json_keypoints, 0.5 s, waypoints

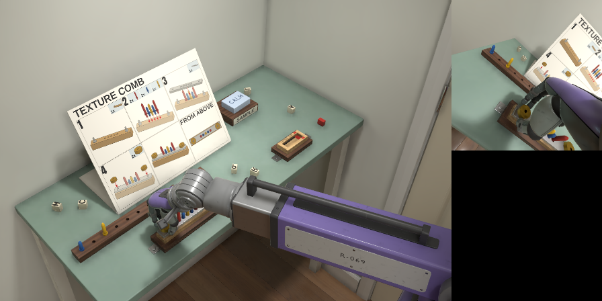R 695 94 59, -2 0 -100, 99 -14 -2, 28, tips 14 25 122, 23 68 123, 6 69 123, -8 28 65, -17 31 57. Base. Camera 115 638 1030, 43 -59 -68, -81 -59 0
{"arm": {"points": [697.2, 94.3, 179.4, 671.1, 97.2, 59.9, 718.7, 90.5, 59.0], "thumb": [13.7, 25.5, 122.3], "index": [23.4, 68.5, 122.8], "middle": [5.8, 68.6, 122.7], "ring": [-7.6, 28.3, 64.9], "little": [-16.9, 31.4, 56.6]}, "base": [0.0, 0.0, 0.000]}

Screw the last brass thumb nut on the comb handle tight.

{"arm": {"points": [696.6, 92.9, 180.8, 680.0, 74.0, 61.0, 711.9, 111.5, 60.7], "thumb": [13.8, 25.1, 122.2], "index": [23.4, 68.7, 122.8], "middle": [5.8, 69.3, 122.7], "ring": [-8.6, 30.2, 75.2], "little": [-17.8, 31.9, 68.1]}, "base": [-0.1, 0.0, 0.000]}
